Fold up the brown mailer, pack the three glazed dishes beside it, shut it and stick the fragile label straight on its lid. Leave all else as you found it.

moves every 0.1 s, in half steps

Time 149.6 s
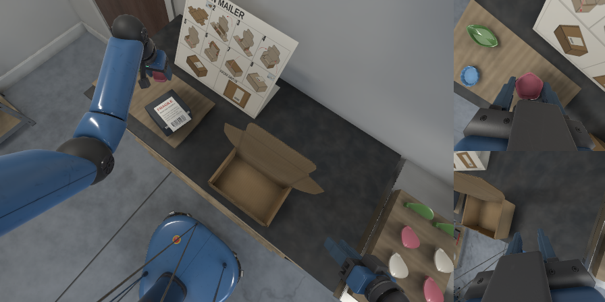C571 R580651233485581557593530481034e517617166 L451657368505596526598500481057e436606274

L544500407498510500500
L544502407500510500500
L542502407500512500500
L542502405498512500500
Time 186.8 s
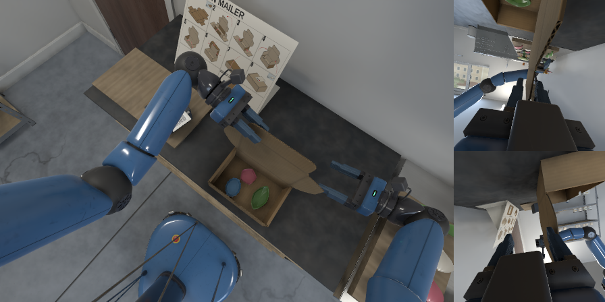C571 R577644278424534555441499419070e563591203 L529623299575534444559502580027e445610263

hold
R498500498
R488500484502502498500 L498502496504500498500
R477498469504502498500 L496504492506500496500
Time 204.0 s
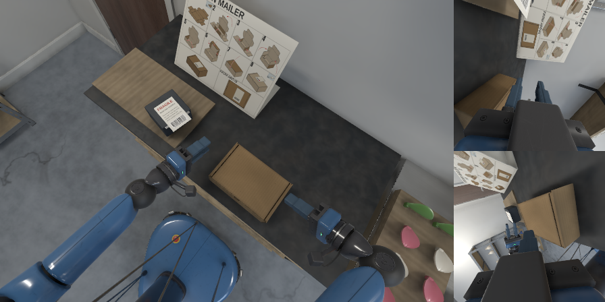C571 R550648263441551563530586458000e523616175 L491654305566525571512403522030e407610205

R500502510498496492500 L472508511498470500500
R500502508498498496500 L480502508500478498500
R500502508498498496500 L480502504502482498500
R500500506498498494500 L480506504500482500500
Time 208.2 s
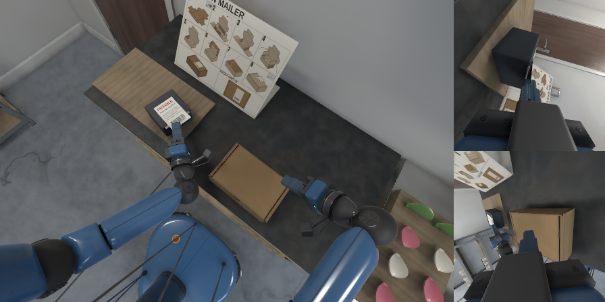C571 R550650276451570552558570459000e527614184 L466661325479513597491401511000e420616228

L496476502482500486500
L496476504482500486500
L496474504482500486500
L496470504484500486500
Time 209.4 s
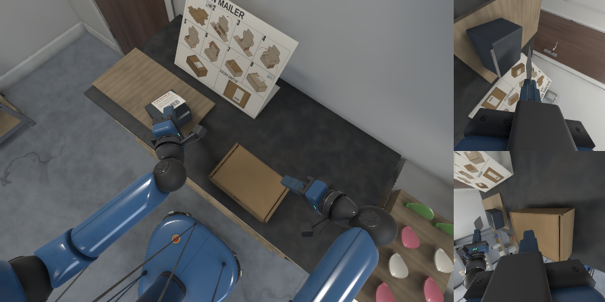C571 R549650276451570552558570459000e527614184 L465640326484536592474409531000e413615221

hold
L528498493514516500500
L560494481528534499500
L573496474532542497500
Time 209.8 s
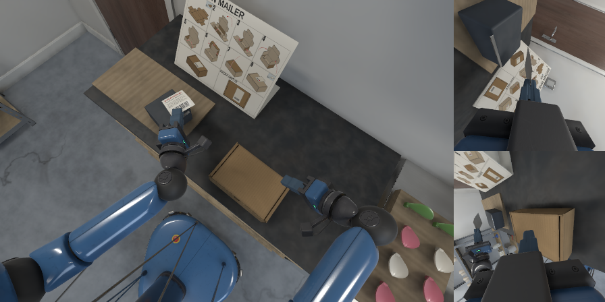C571 R549650276451570552558570459000e527614184 L473639324499523597477405522000e411614220

L577496472528544495500
L579498468522548493500
L581498464520550492500
L581500456514552494500
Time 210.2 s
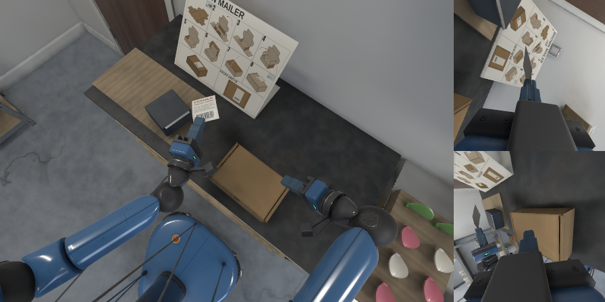C571 R549650276451570552558570459000e527614184 L491639317535505594479403513000e407613219

L581502448508552496500
L577502440502552500500
L574504432498554504500
L568506424492554508500
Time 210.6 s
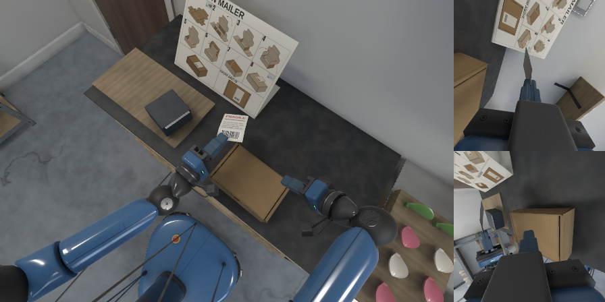C571 R549650276451570552558570459000e527614184 L508640303568506573486403520000e405613217

L558506421490548512500
L539500441494534510500
L521500466496520506500
L512502480496510506500
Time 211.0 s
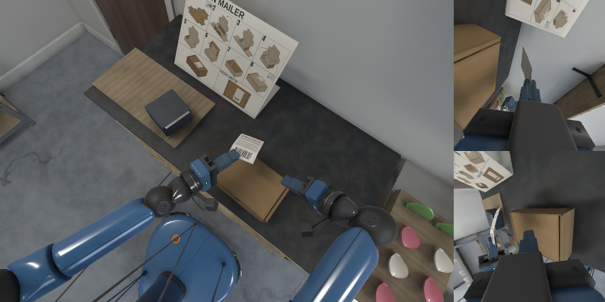C571 R549650276451570552558570459000e527614184 L515641292582514556498404527000e403612216

L510500484498508506500
L510498482498508506500
L510500480496506506500
L510502480496506506500
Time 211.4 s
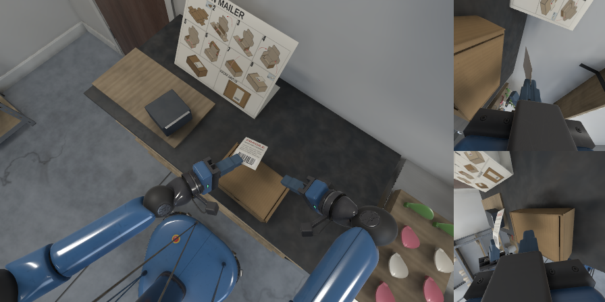C571 R549649276451570552558570459000e527613184 L517641288584518550503404529000e403611216

L510500480498506506500
L510500482498508506500
L510500482498508504500
L517502468496512508500
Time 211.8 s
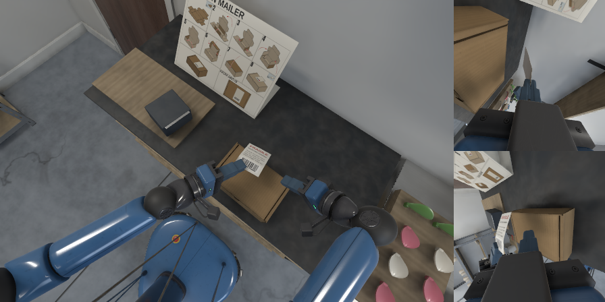C571 R549650276451570552558570459000e527613184 L519641285586522546508405530000e402611217

L529506441494522520500
L532506431493524526500
L519504458496514516500
hold
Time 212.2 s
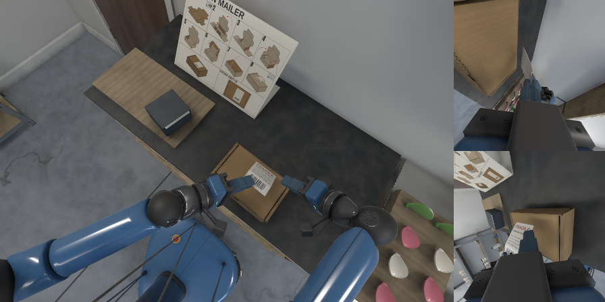C571 R549650276451570552558570459000e527613184 L524643274587536533526409532000e401611220

hold
L500498500500500500500
hold
hold
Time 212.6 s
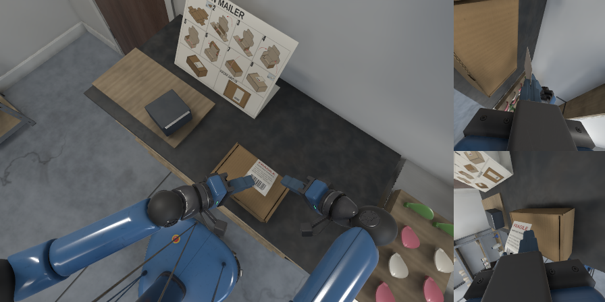C571 R549650276451570552558570459000e527613184 L524642274587536533526409532000e401612220

hold
R494506506 L500518500
R488514510 L500536500
R486516512 L500542500
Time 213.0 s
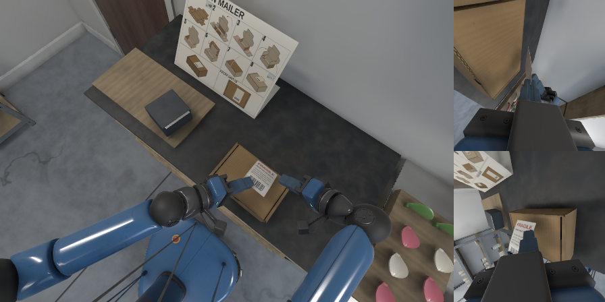C571 R548652277451570552558570459000e527613184 L524648274587536533526409532000e402612220

R486516512 L500538498
R488514512 L496532496
R488514510 L494526494
R486514510 L494524494
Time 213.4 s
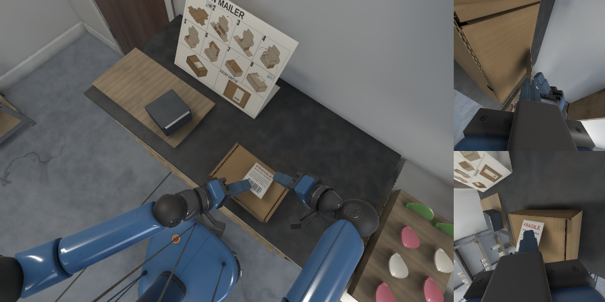C571 R545655280451570552558570459000e526613185 L524654273588536533526409532000e403612221

R486516512 L494522494
R482526518 L496512496
R476534519 L500504498
R480532516
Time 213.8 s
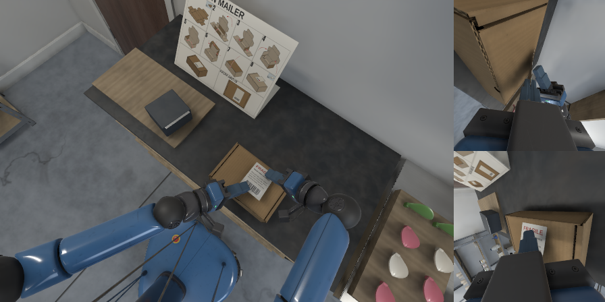C571 R540661283451570552558570459000e525613186 L523657272587536533526409531000e403612221

R488528510
R496522504
R500516500
R502512500500502500500
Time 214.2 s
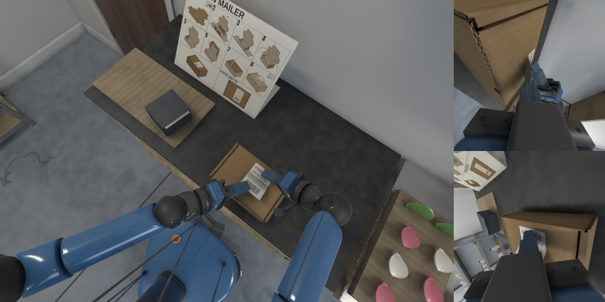C571 R539665284451570552558571459000e526613187 L523657272587536533526409532000e403612221

L498496498500500500500
L498496498
hold
R502502500 L500500500500500500500
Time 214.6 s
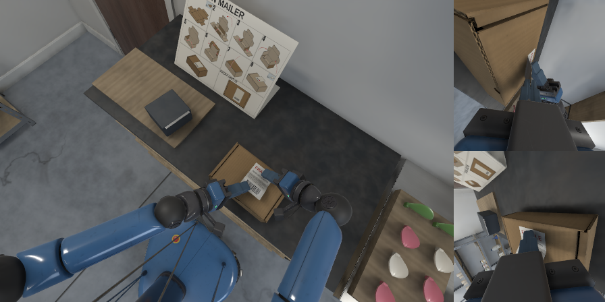C571 R539665284451570552557571459000e526612187 L524657273587537533526409532000e403612221

hold
R500502500
hold
L500498500500500500516
L498496500
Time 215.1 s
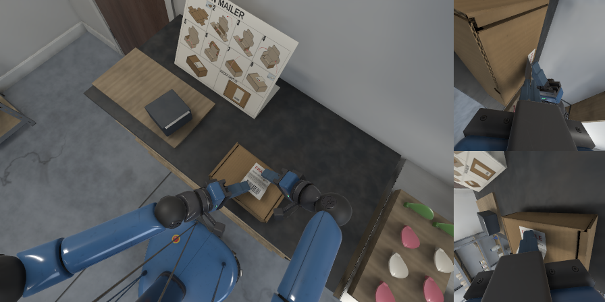C571 R539665284451570552557571459000e525613187 L524657272587537533527409532000e403612221

L498492498500500498500
L498490498
L498496498
hold
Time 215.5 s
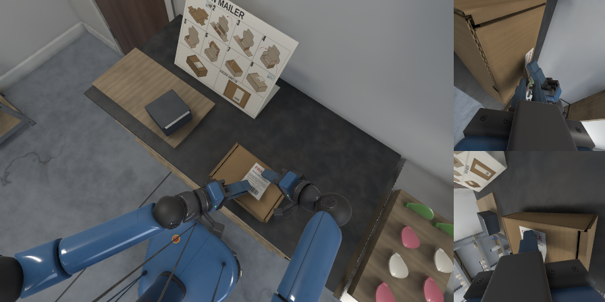C571 R539665284451570552558571459000e525613187 L523656272587536533526409532017e402612221

L500500500
L484492494
L464486487
L465498475498500504500
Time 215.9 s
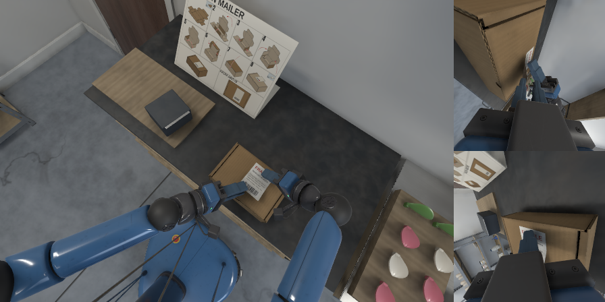C571 R539665284451570552557571459000e525613187 L519655271587536533526409532017e398610219

L477514465492498508500
L487526460490498510500
L495534456488496512500
L499540454486496514500
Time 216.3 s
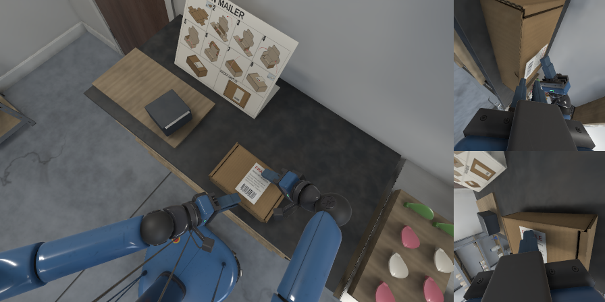C571 R539665284451570552558570459000e525613187 L516659263584544531531413537017e393609223

L503544460488496512500
L505550468488496512500
L512546488492498508500
R500502498 L518540510
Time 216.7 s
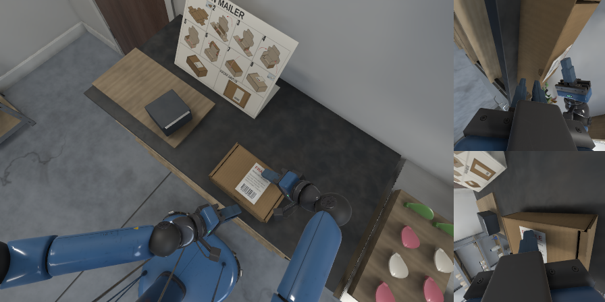C571 R539665284451570552558570459000e525613187 L517670255579554529538420546017e396611228

R490502486 L512526514
R477504469 L504510506
R467506459
R463508457
